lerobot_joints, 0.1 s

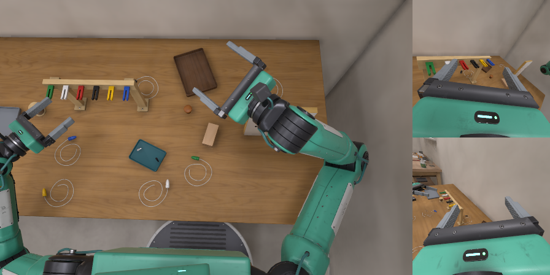R joints 72 32 -26 128 -119 75 8, 527 -81 1301, 69 71 -14, 70 -60 40, 110. L joints -3 49 31 127 -84 53 -11, 512 376 1087, 77 -63 -11, -60 -77 21, 110. Torso joints 566. Base. Camera 199 -86 1855, 30 4 -95, 3 -100 -3
{"right_j1.pos": 72.2, "right_j2.pos": 32.0, "right_j3.pos": -25.8, "right_j4.pos": 128.3, "right_j5.pos": -119.4, "right_j6.pos": 75.2, "right_j7.pos": 8.2, "right_grip.pos": 100, "left_j1.pos": -3.3, "left_j2.pos": 48.9, "left_j3.pos": 31.3, "left_j4.pos": 127.4, "left_j5.pos": -83.9, "left_j6.pos": 53.4, "left_j7.pos": -10.8, "left_grip.pos": 100, "t1.pos": 566.2, "forward.pos": 0.0, "left.pos": 0.0, "turn_left.pos": 0.0}

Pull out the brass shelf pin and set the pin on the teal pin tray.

{"right_j1.pos": 72.1, "right_j2.pos": 32.1, "right_j3.pos": -25.8, "right_j4.pos": 128.2, "right_j5.pos": -119.3, "right_j6.pos": 75.1, "right_j7.pos": 8.1, "right_grip.pos": 100, "left_j1.pos": -3.2, "left_j2.pos": 49.0, "left_j3.pos": 31.1, "left_j4.pos": 127.3, "left_j5.pos": -84.0, "left_j6.pos": 53.3, "left_j7.pos": -10.7, "left_grip.pos": 100, "t1.pos": 566.2, "forward.pos": -25.2, "left.pos": 47.7, "turn_left.pos": 0.1}
